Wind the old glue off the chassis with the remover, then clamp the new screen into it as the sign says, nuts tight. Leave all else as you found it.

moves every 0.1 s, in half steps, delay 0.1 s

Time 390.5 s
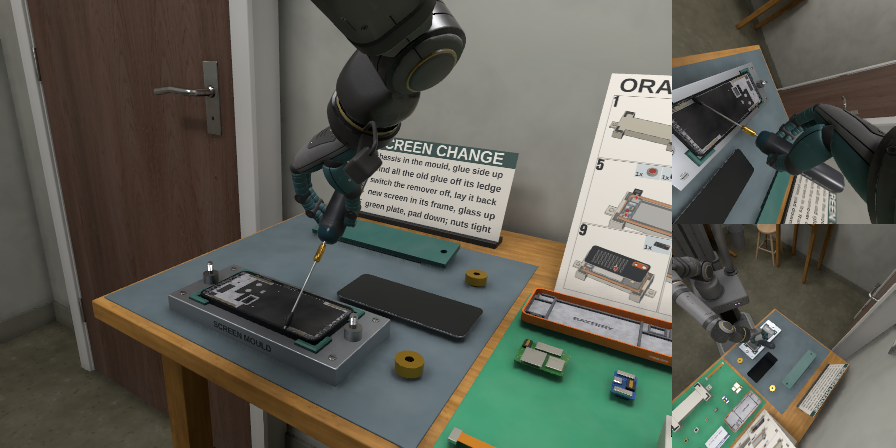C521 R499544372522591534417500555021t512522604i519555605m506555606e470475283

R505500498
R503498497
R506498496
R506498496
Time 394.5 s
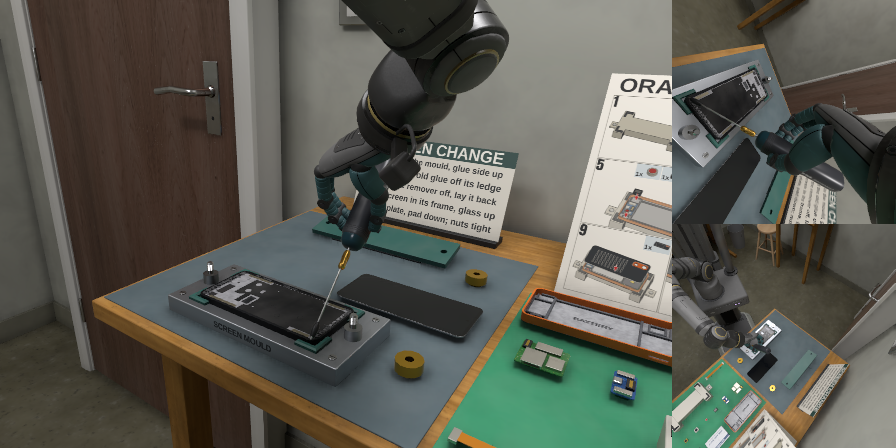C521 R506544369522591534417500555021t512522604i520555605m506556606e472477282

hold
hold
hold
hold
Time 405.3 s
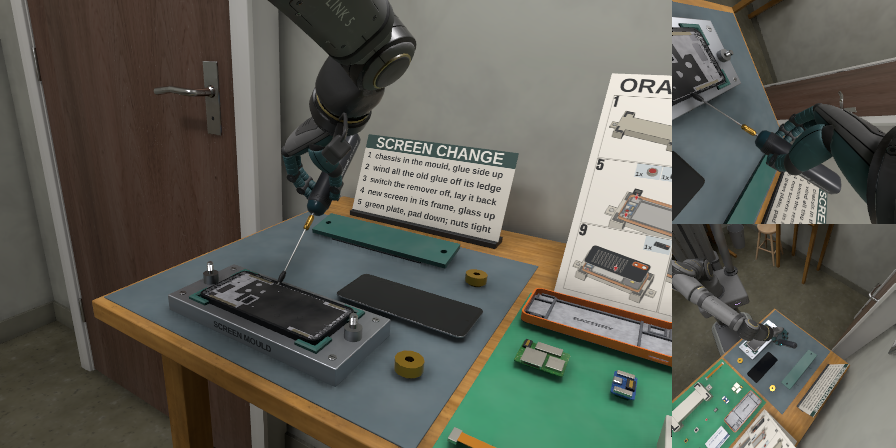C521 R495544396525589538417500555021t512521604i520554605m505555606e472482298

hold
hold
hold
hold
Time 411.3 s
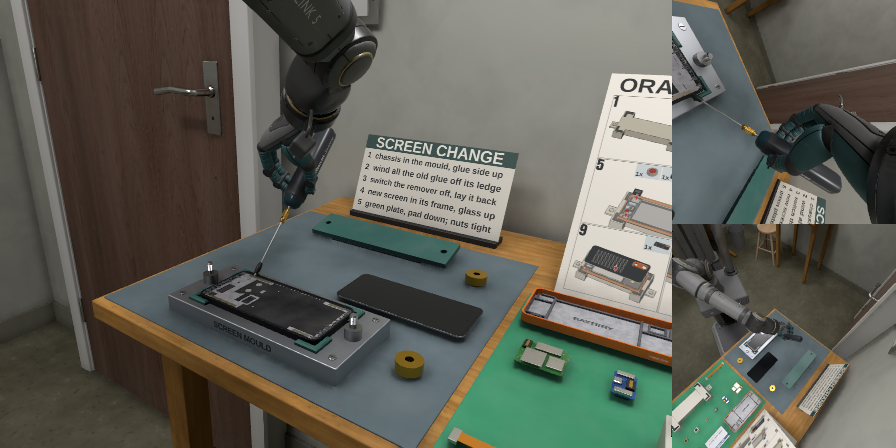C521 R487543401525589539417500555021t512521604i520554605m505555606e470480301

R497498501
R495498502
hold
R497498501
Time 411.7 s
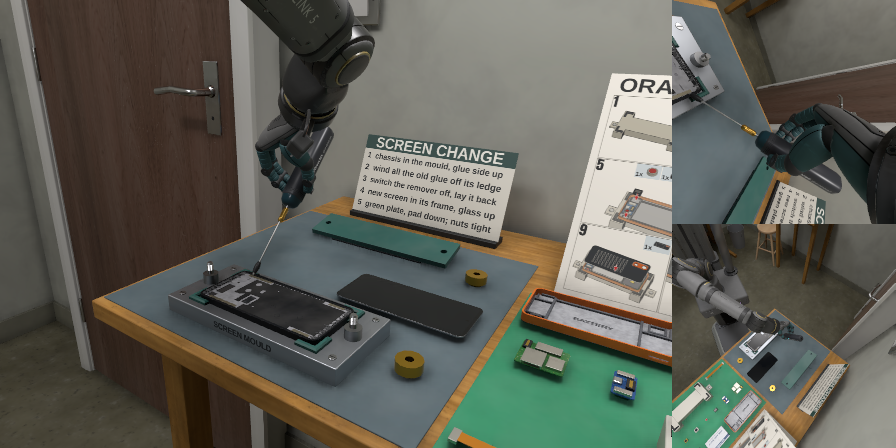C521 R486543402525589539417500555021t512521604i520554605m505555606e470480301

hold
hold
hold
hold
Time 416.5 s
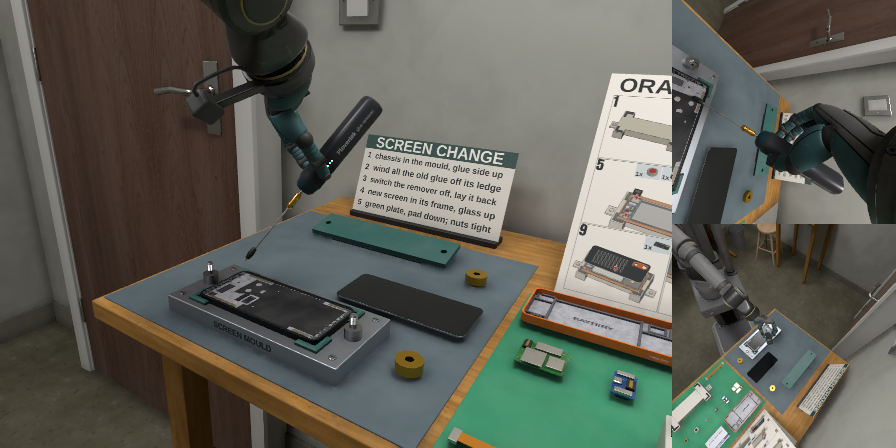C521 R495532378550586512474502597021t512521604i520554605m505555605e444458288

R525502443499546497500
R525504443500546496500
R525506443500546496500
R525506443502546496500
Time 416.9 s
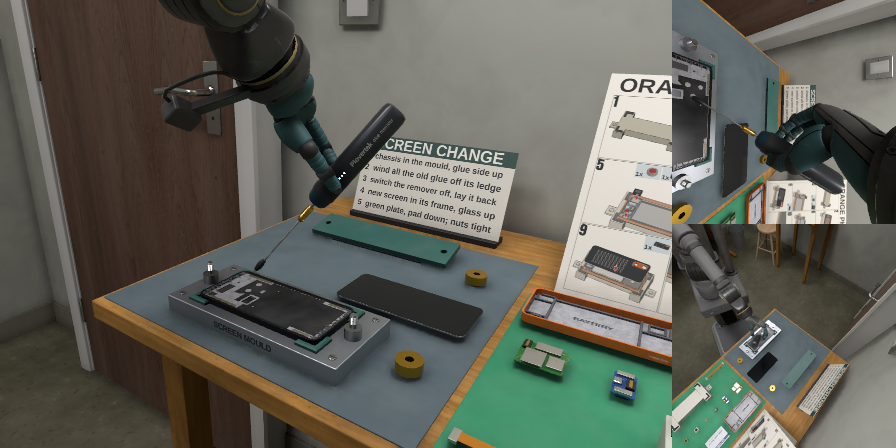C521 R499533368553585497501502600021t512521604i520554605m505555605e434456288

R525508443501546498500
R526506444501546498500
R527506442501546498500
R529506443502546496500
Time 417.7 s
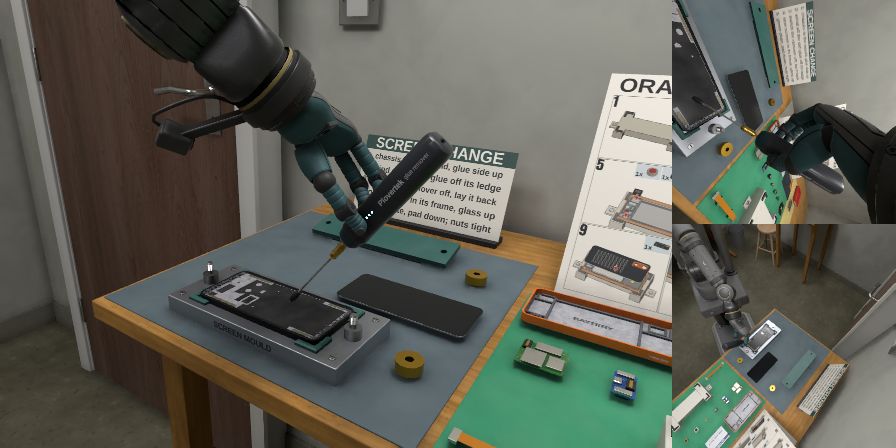C521 R507536349547583472551500586021t512521604i520554605m505555605e429455287

R506506492
R508504492
R513508490
R518510488
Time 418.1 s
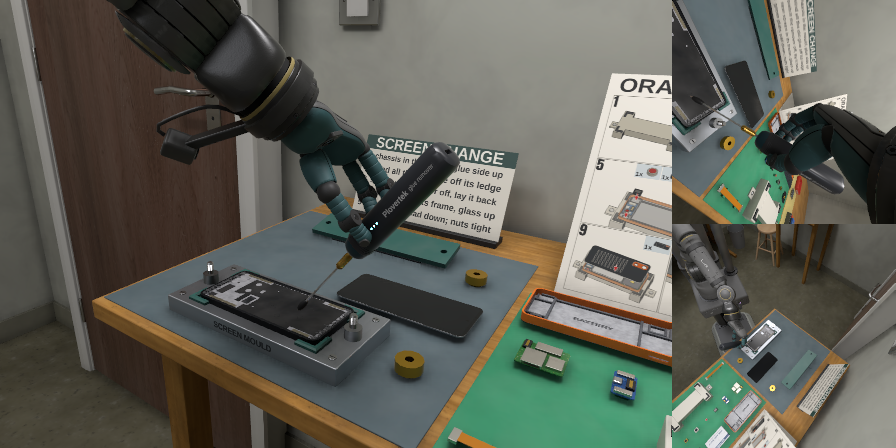C521 R508537347546583470555500583021t512521604i520554605m505555605e430455288

R517512490t502517495i499493498
R517512490
R517512490
R516512489
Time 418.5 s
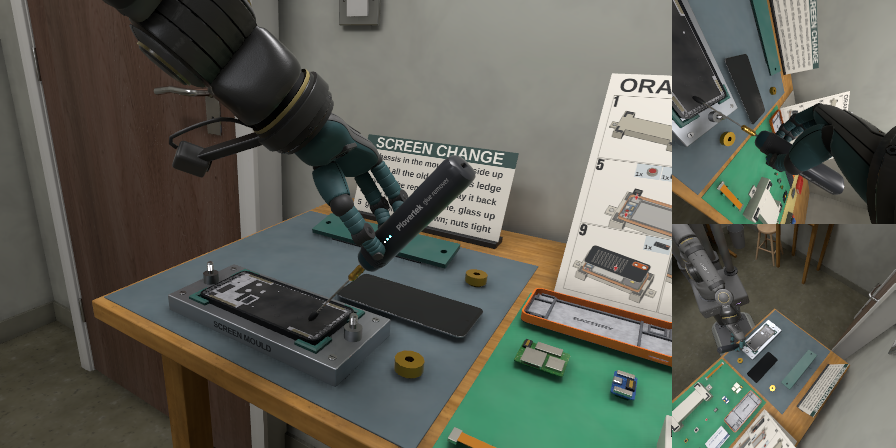C521 R511540345546583470555500584021t512521604i520555605m505555605e431455288

R515510491
hold
hold
R503500499
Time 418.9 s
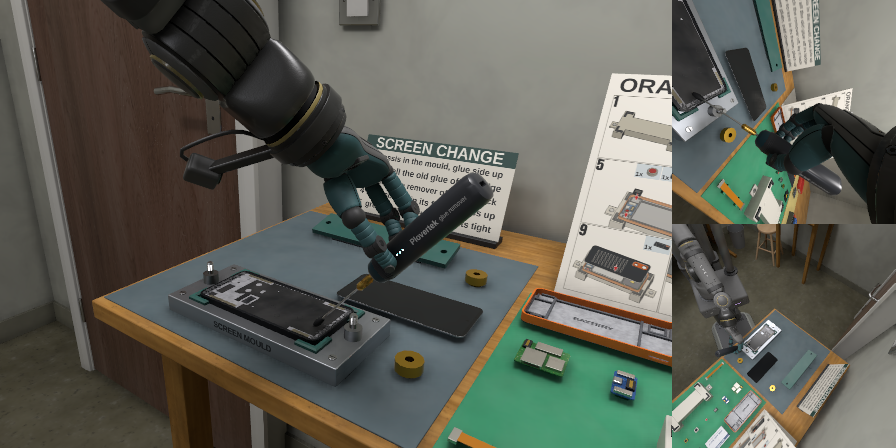C521 R513541343546583470555500583021t512521604i520555605m505555606e433456289

hold
hold
hold
hold
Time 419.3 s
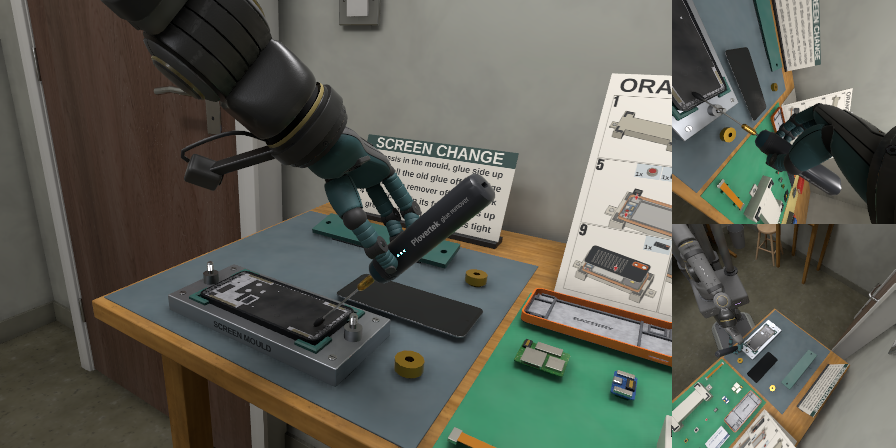C521 R513541343546583470555500584021t512521604i520555605m505555606e433456289

hold
hold
R502498496
R501498492
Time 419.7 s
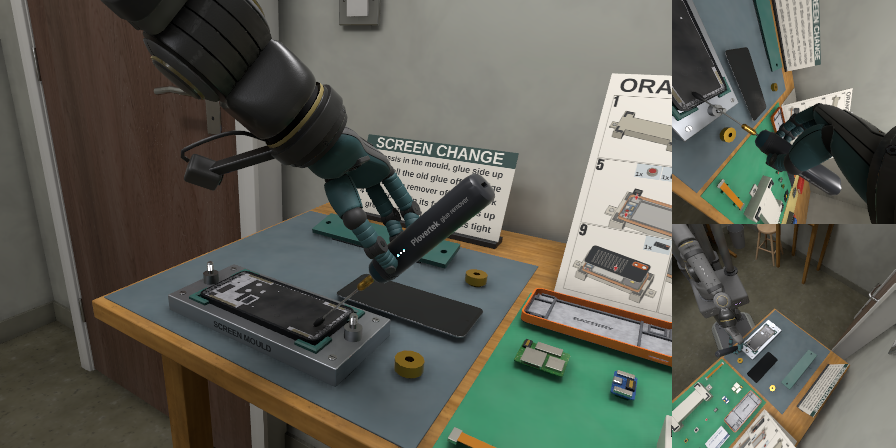C521 R513541343546583470555500584021t512521604i520555605m505555606e433456289

R501500487
R501500487
R501500487
R502498490
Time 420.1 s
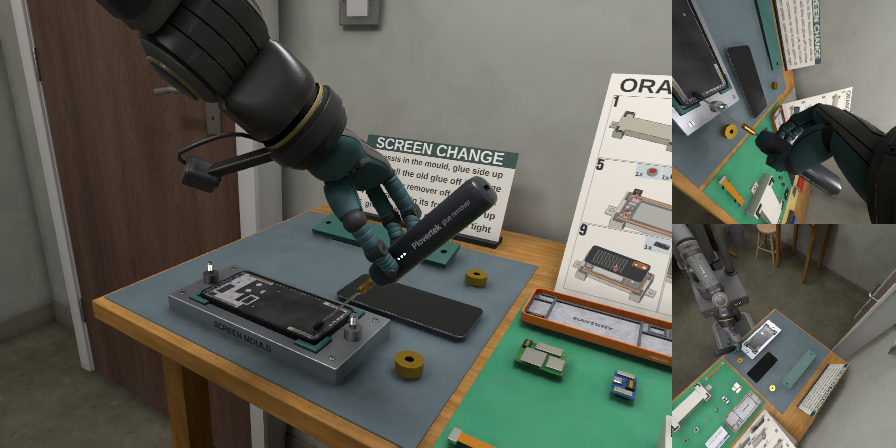C521 R513541341546583470555500584021t512521604i520555605m505555606e432455289

R504500491
hold
R504500495
R504498495
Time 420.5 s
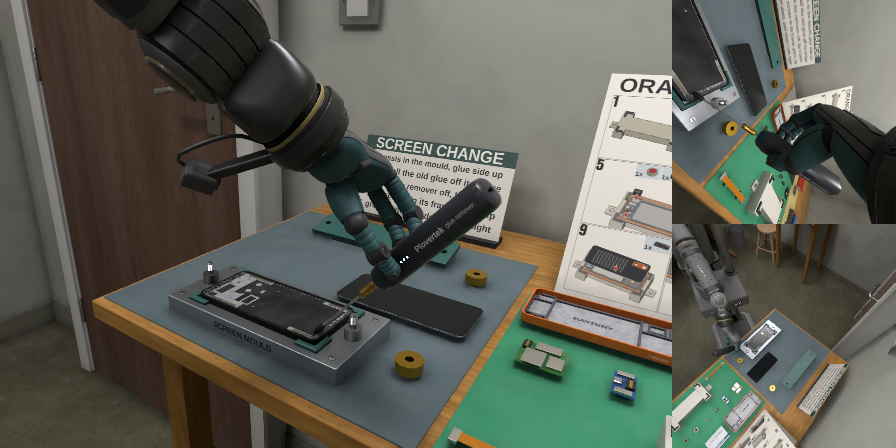C521 R513541340546583470555500584021t512521604i520555605m505555606e432455288

R506498496
R506498496
R506500496
hold
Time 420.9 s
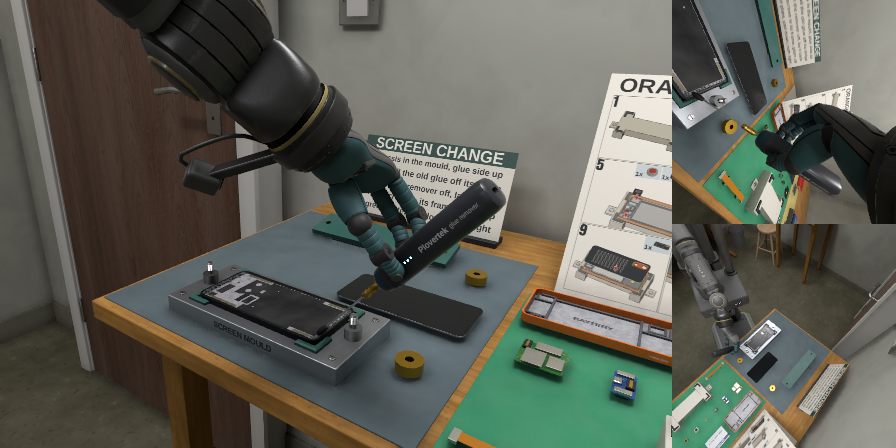C521 R514541340546583470555500584021t512521604i520555605m505555606e432455288

R503500497
R502500496
R500498496
hold
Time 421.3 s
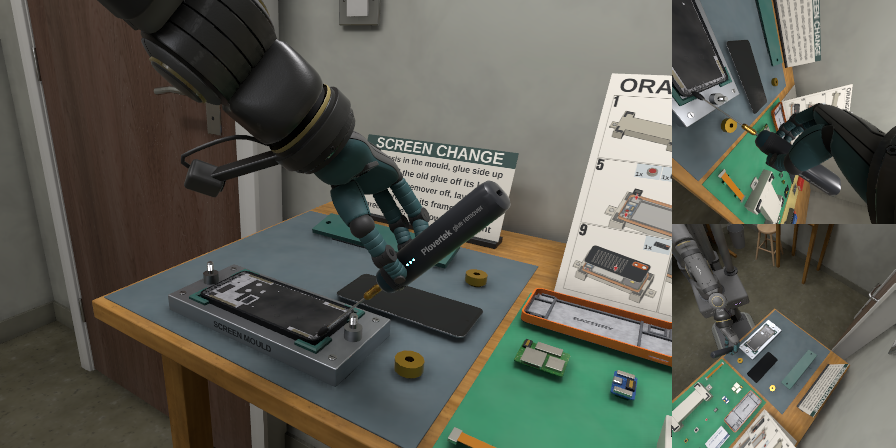C521 R514541339546583470555500584021t512521604i520555605m505555606e432455288

R499498497
hold
R502500501
hold
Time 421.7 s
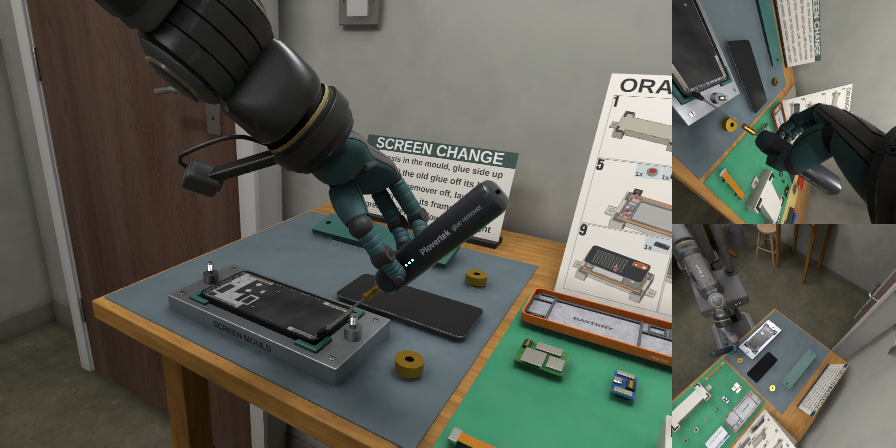C521 R514541339546583470555500584021t512521604i520555605m505555606e432455288

R503500503
R503500503
R503498503
R505498504
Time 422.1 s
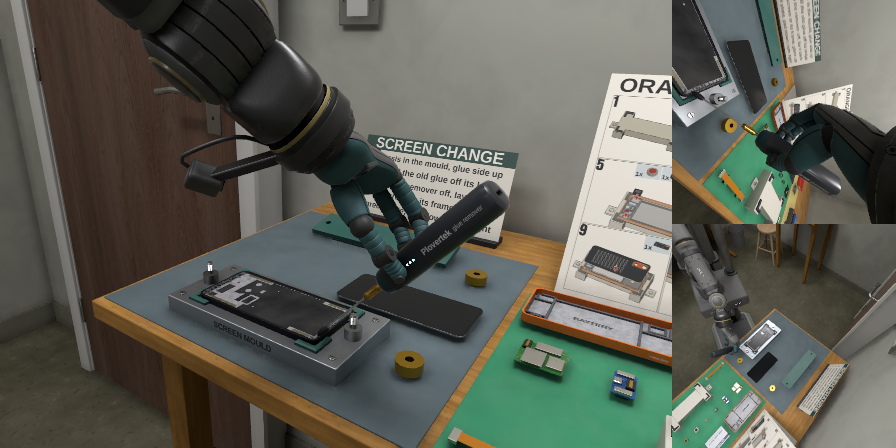C521 R514541339546583470555500584021t512521604i520555605m505555606e432455288

hold
R505500504498500499500
R503500503
R503500503
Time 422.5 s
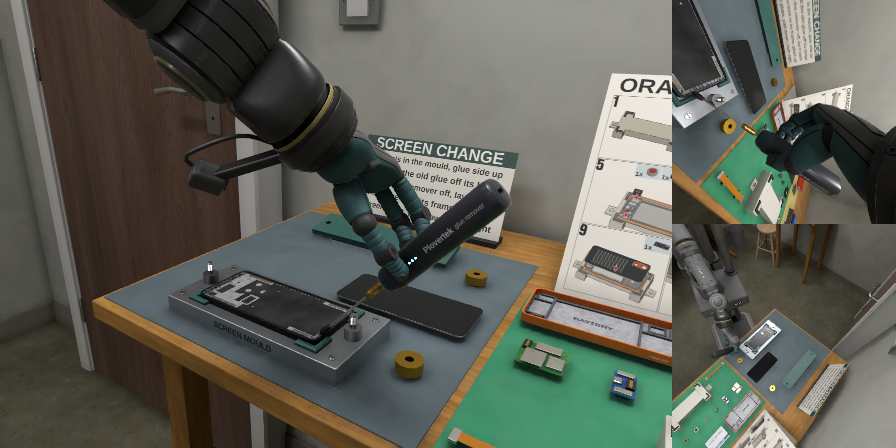C521 R515541340546583469555500584021t512521604i520555605m505555606e433455288

R503498503
R503498503
R505498504
hold
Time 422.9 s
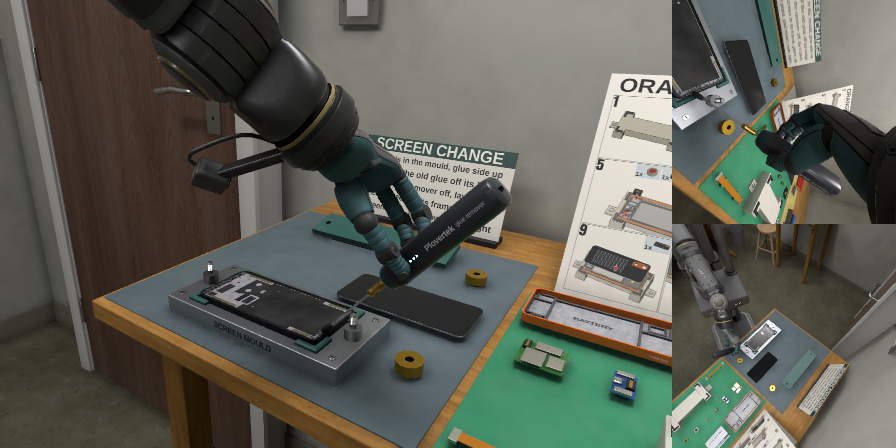C521 R515541341547583469555500584021t512521604i520555605m505555606e433456289

R506500502
R503500503
R503500503
R503498503
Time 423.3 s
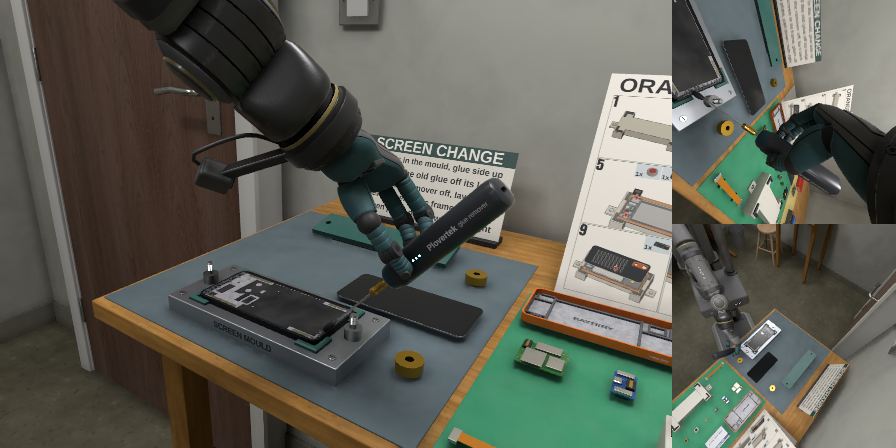C521 R515541341547583469555500583021t512521604i520555605m505555606e434456289

R503498503
R505498504
hold
R505500504
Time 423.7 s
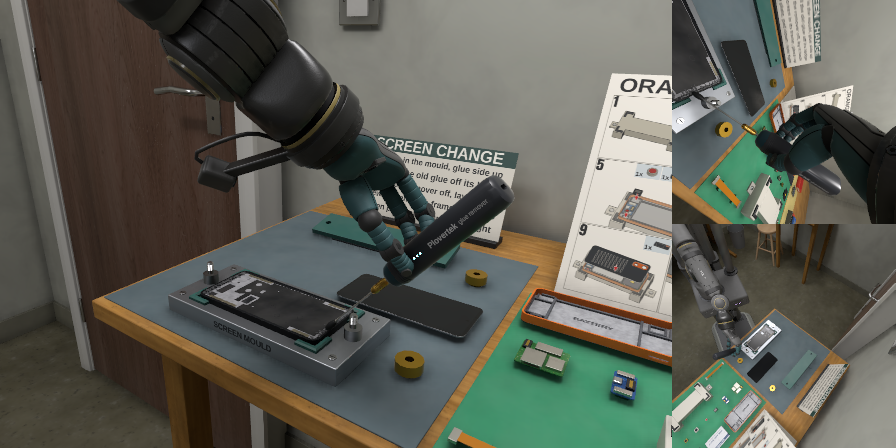C521 R516541342547583469555500583021t512521604i520555605m505555606e434456289

hold
R503500503
R503498503
R503498503
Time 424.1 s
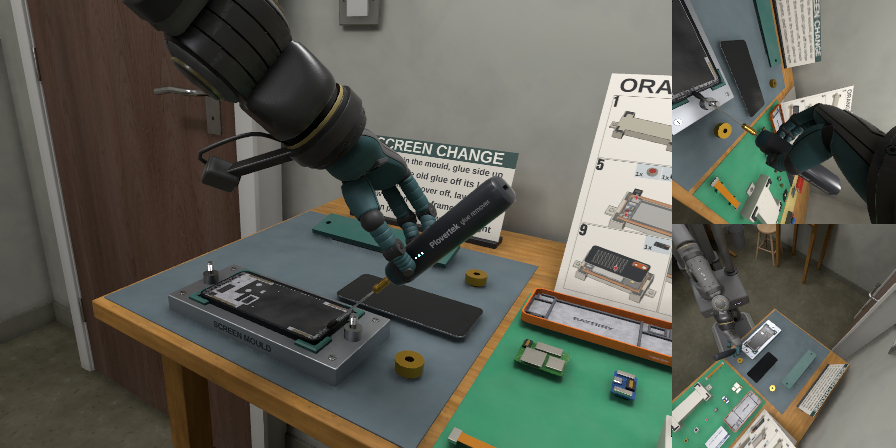C521 R516541342546583469555500583021t512521604i520555605m505555606e435456290

hold
hold
hold
hold
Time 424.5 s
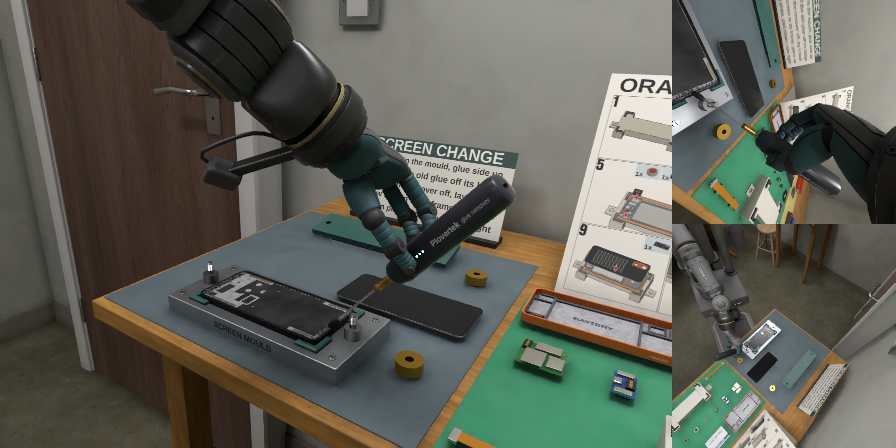C521 R516541343547583469555500584021t512521604i520555605m505555606e435456290

hold
hold
R502500501
R504500502
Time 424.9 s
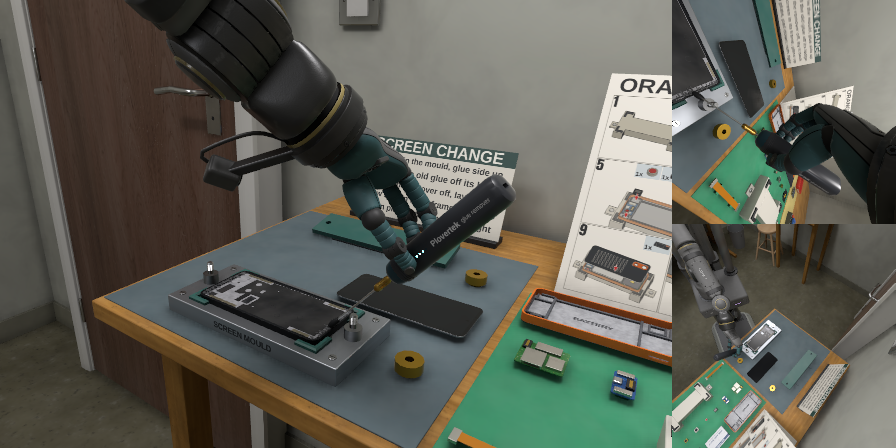C521 R516541343547583469555500584021t512521604i520555605m505555606e435456290

R505500504
hold
R503498503
R503498503
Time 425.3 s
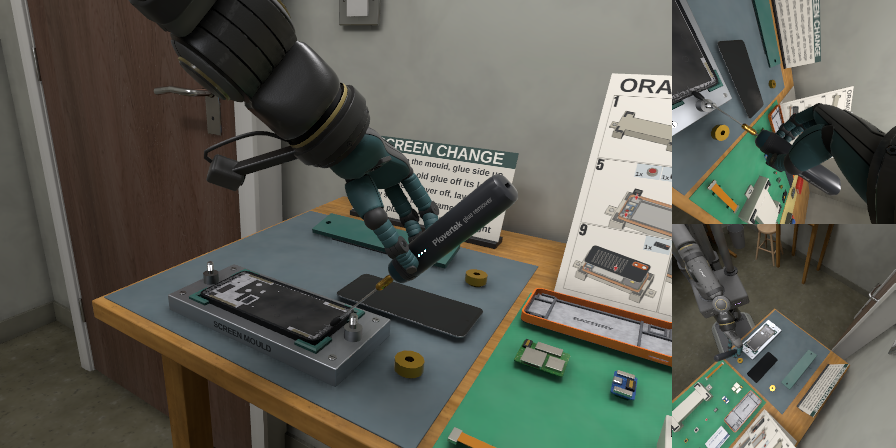C521 R517541344547583469555500584021t512521604i520555605m505555606e436456291

hold
R503500503
R503500503
R505500504
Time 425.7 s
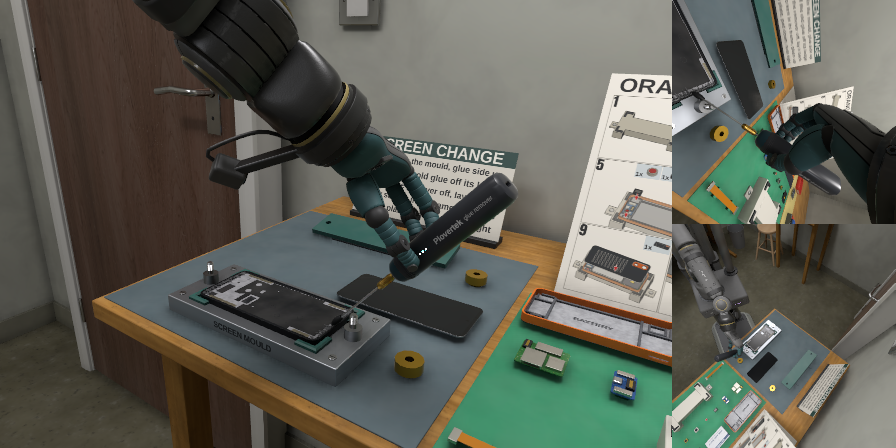C521 R517541344546583469555500583021t512521604i520555605m505555606e436456291

R505498504501500498500
hold
R504498502t500517495i499494499
R504500502
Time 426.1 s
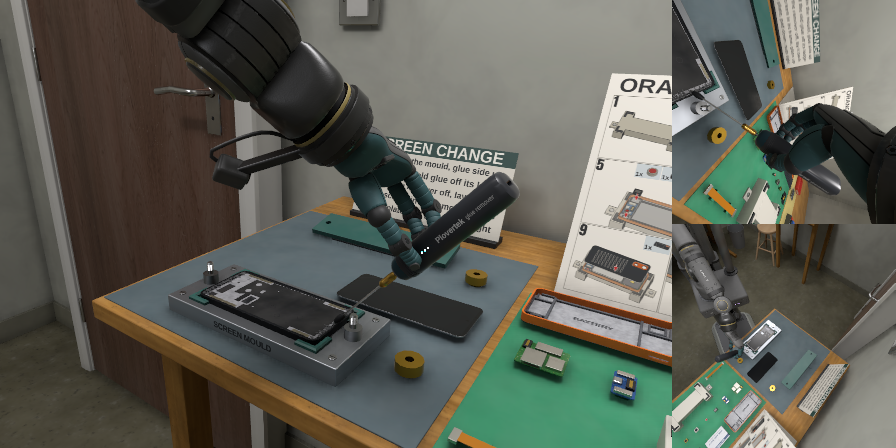C521 R518541345547583469555500583021t512521604i520555605m505555606e437457291

R505500504
hold
R503498503
R503498503
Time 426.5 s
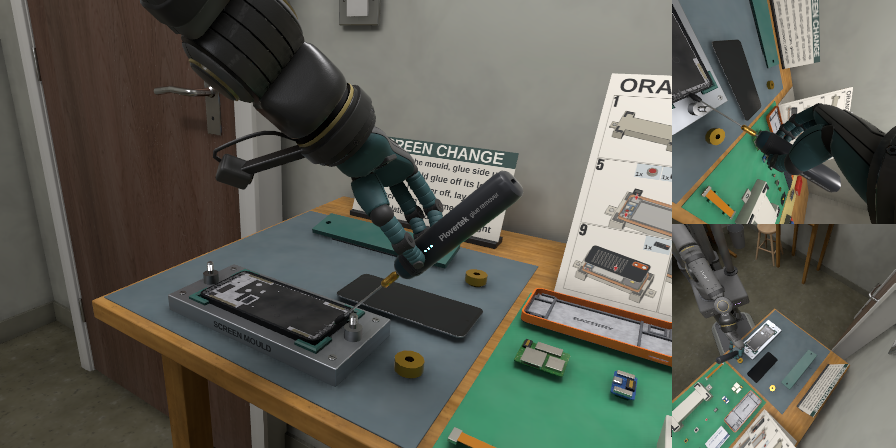C521 R518541345547583469555500583021t511522604i519555605m505555606e437457292

R503500503
R503500503
R503500503
R505498504t503517495
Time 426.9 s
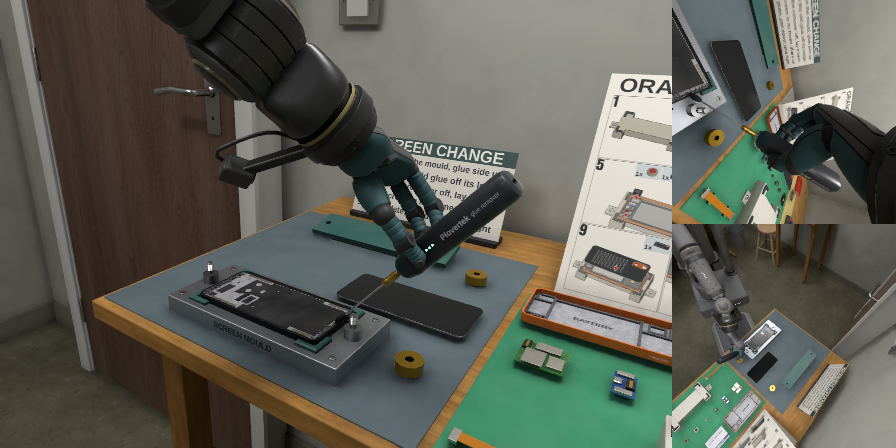C521 R519541346547583469555500583021t511522604i519555605m505555606e438457292

hold
R503498503
R503498503
R503500503
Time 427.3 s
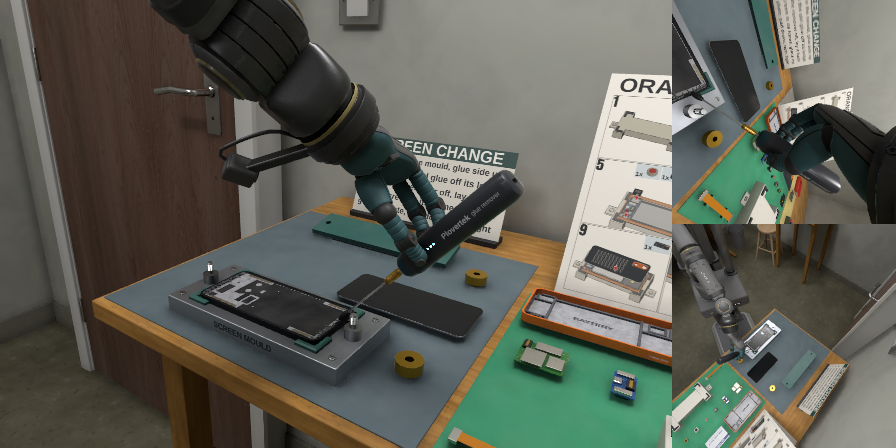C521 R519541347547583469555500583021t512522604i519555605m505555606e438457292

R505500504
hold
R503498503
R503498503
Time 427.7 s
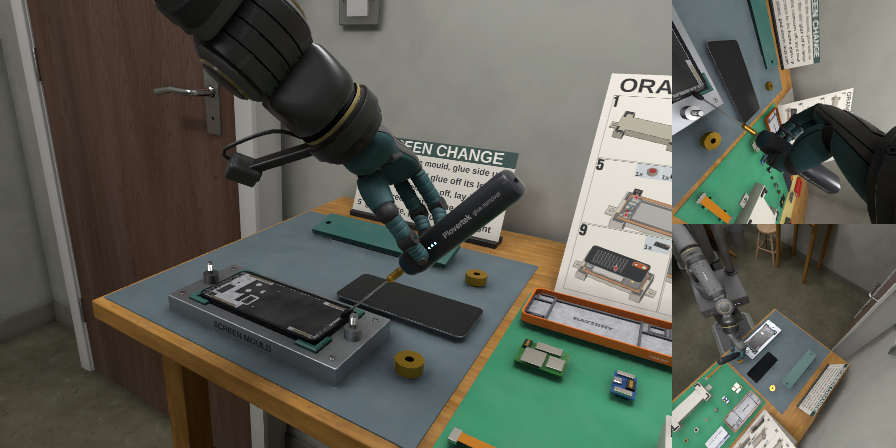C521 R520541347547583469555500583021t512522604i519555605m505555606e439458293

R503498503
R505500504
hold
R503500503
